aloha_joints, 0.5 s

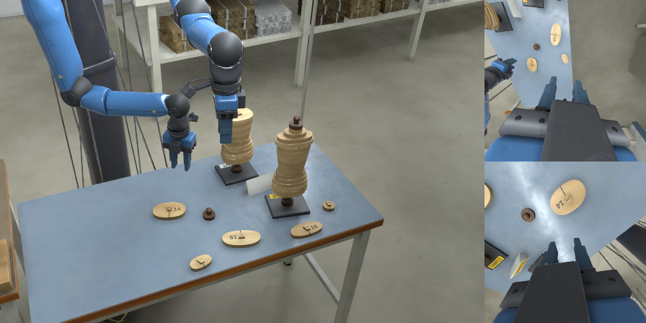R joints -35 3 93 1 -96 94, 387 -1 157, -1 1 -100, -86 -51 0, 34. L joints -26 68 36 0 -105 79, 680 -77 467, 0 0 -100, 80 -60 0, 34. Torso joints 821. Base. Camera 1420 -757 1166, -56 56 -62, 69 72 3
[-0.454, 1.195, 0.632, -0.001, -1.826, 1.385, 0.36, -0.605, 0.051, 1.623, 0.009, -1.676, 1.645, 0.36, 0.821, 0.000, 0.000, 0.000]

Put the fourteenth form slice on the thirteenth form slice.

[-0.454, 1.195, 0.633, -0.001, -1.827, 1.385, 0.36, -0.441, 0.034, 1.358, 0.002, -1.389, 2.443, 0.36, 0.821, 0.000, 0.000, 0.000]
